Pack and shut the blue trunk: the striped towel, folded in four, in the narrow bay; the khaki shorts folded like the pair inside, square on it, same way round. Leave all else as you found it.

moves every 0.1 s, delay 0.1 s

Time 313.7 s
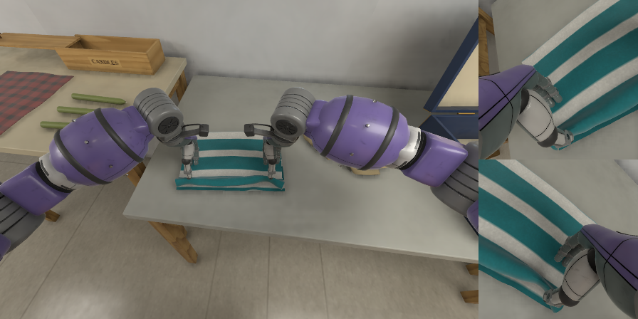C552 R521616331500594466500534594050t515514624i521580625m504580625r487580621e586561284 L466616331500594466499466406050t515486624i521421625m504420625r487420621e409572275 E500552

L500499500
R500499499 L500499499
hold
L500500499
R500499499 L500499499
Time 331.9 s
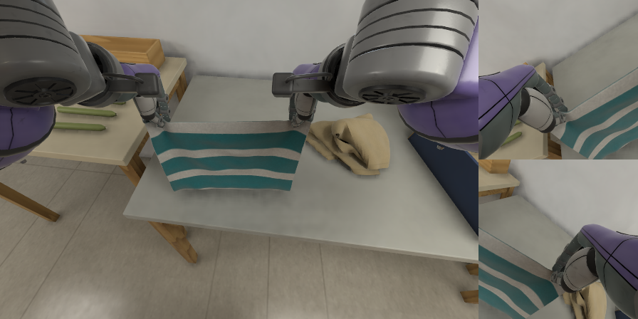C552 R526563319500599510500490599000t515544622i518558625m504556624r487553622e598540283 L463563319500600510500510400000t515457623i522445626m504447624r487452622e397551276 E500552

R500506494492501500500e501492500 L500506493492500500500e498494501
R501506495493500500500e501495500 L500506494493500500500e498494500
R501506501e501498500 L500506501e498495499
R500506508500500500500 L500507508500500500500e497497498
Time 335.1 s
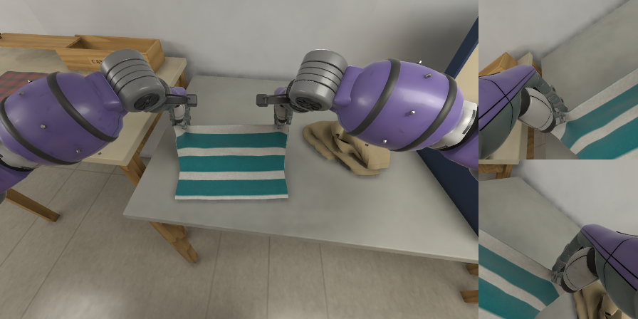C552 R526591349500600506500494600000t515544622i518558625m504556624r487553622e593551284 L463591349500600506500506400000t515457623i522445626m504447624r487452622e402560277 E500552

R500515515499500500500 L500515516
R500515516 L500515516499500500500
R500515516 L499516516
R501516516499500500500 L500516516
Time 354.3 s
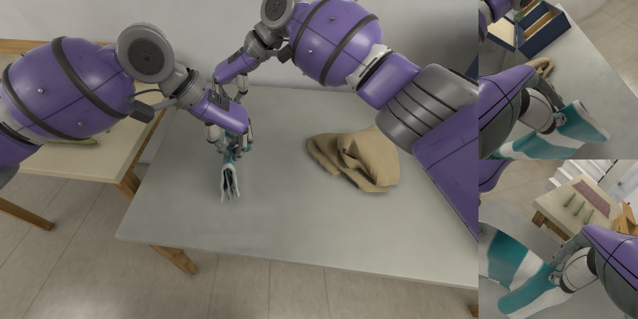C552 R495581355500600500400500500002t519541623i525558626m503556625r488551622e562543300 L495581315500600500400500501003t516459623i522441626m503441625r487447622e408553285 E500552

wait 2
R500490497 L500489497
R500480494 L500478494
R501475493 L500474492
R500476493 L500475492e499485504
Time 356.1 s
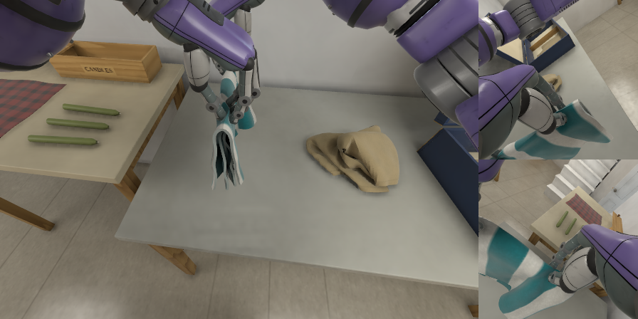C552 R495550346500600500400500500001t519541623i525558626m503556625r488551622e566529300 L495548306500600500400500501003t516459623i522441626m503441625r487447622e410536290 E500552

L500500500
E496499
E478498
E450495
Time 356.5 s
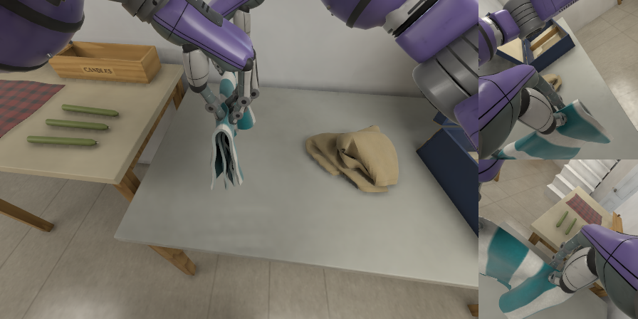C552 R494550346500600500400500499001t519541623i525558626m503556625r488551622e565529301 L494548306500600500400500499003t516459623i522441626m503441625r487447622e409536289 E499552

E418492
E388489
E364487
E351486
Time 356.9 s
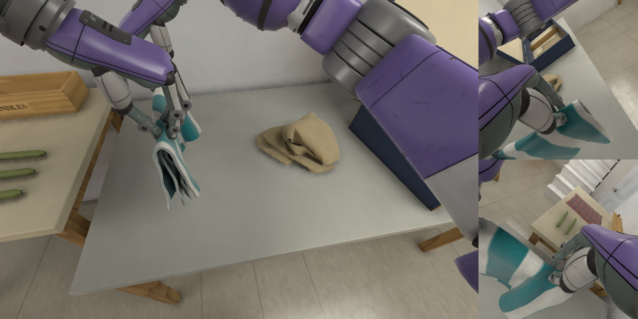C550 R445551332500600500410500457001t519541623i525558626m503556625r488551622e529530321 L462549296500600500410500457003t516459623i522441626m503441625r487447622e392537244 E474550

E348486
E356487
E375488
E402491
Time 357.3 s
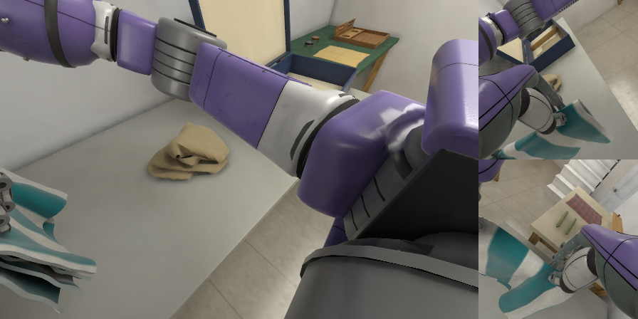C547 R398552286500600500447500415001t519541623i525558626m503556625r488551622e475531322 L432550265500600500447500415003t516459623i522441626m503441625r487447622e401538184 E442547

E436494
hold
hold
hold
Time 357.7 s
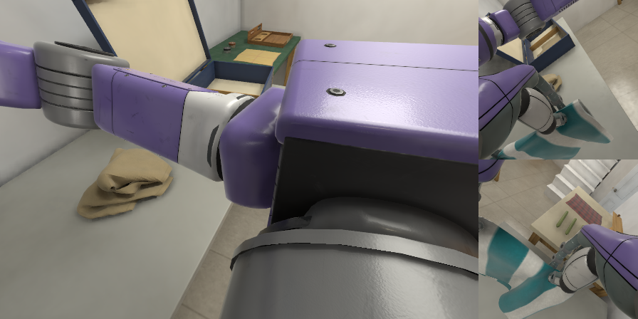C545 R387553255500600500473500404001t519541623i525558626m503556625r488551622e450531311 L425550244500600500473500404003t516459623i522441626m503441625r487447622e418538158 E425545

hold
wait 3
E508501
E529504
E559508
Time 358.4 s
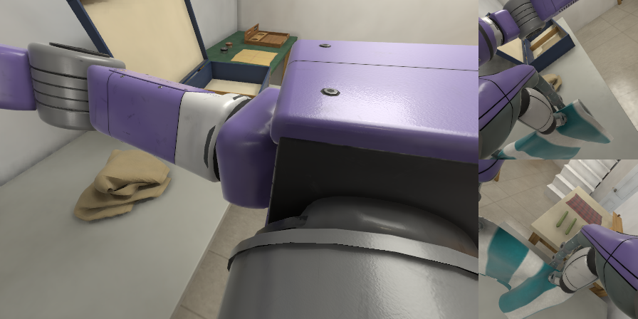C545 R387553255500600500473500404001t519541623i525558626m503556625r488551622e450531311 L425550245500600500473500404003t516459623i522441626m503441625r487447622e418538158 E425545

E591512
E620516
E641519
E651520
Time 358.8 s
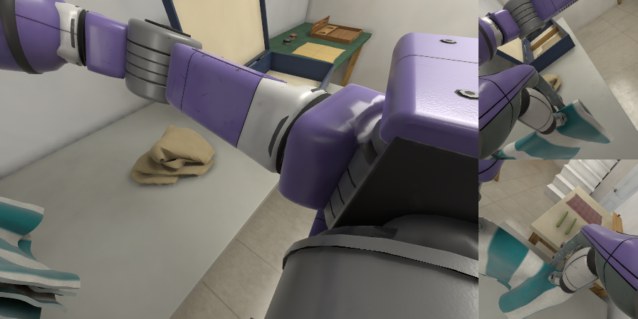C548 R407552299500600500437500423001t519541623i525558626m503556625r488551622e487530325 L437549274500600500436500423003t516459623i522441626m503441625r487447622e396537198 E449548

E650520
E639518
E617516
E587512
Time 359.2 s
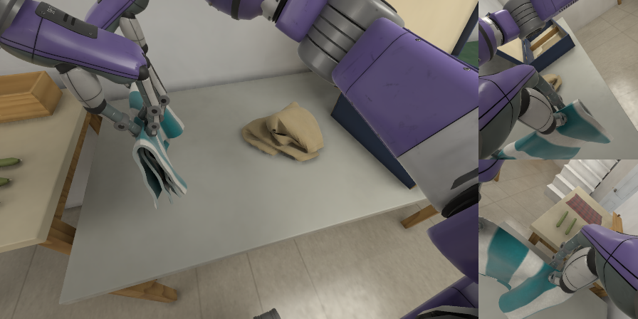C553 R467550342500600500403500476001t519541623i525558626m503556625r488551622e547528314 L476547303500600500403500476003t516459623i522441626m503441625r487447622e398535267 E486553

E553507
hold
hold
hold
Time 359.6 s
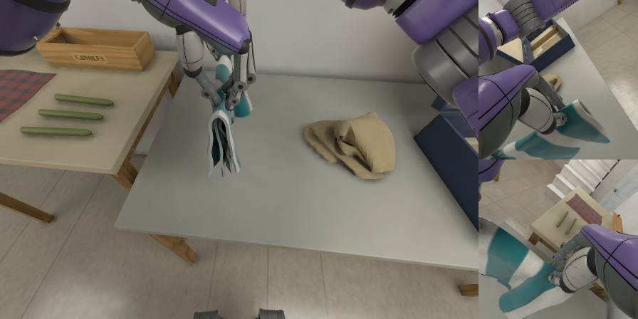C555 R494549347500600500400500499001t519541623i525558626m503556625r488551622e565528301 L494547307500600500400500499003t516459623i522441626m503441625r487447622e409535290 E499555

hold
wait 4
B500498500
B500497500
B499495500
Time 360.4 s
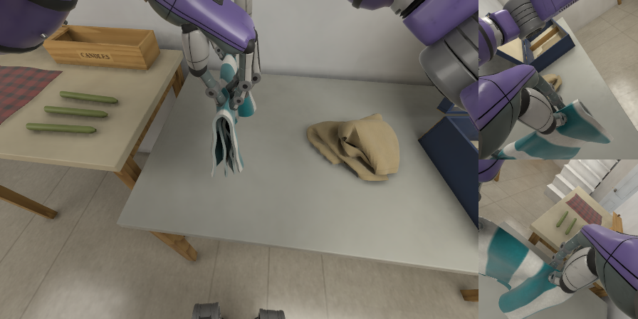C555 R495549347500600500400500500001t519541623i525558626m503556625r488551622e566528301 L495547307500600500400500501003t516459623i522441626m503441625r487447622e410535291 E500555

B499494500
B499493500
B499492500
B499490500
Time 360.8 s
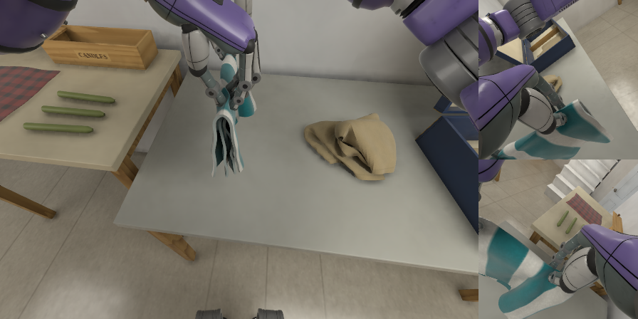C555 R495549347500600500400500500001t519541623i526558626m503556625r488551622e566528301 L495547307500600500400500501003t516459623i522441626m503441625r487447622e410535291 E500555

B500489500
B500487500
B499486500
B498485500
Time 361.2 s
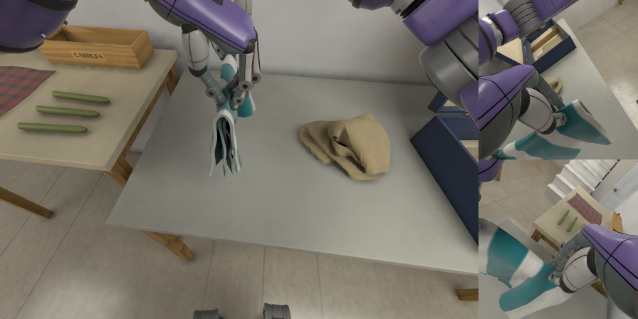C555 R495549347500600500400500500001t519541623i526558626m503556625r488551622e566528301 L495547307500600500400500501003t516459623i522441626m503441625r487447622e410535291 E500555

B498484499
B499483499
B499481500
B498480500
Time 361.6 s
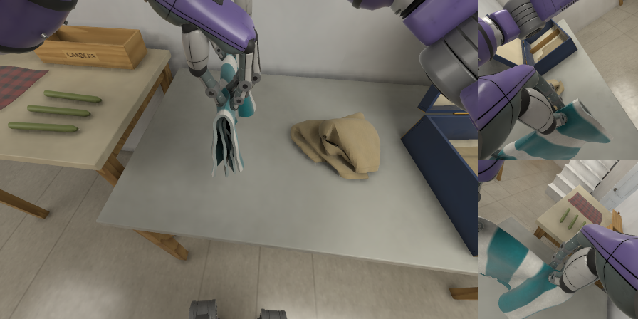C555 R495549347500600500400500500001t519541623i526558626m503556625r488551622e566528301 L495547307500600500400500501003t516459623i522441626m503441625r487447622e410535291 E500555

B498478500
B498478500
B498477500
B498476500
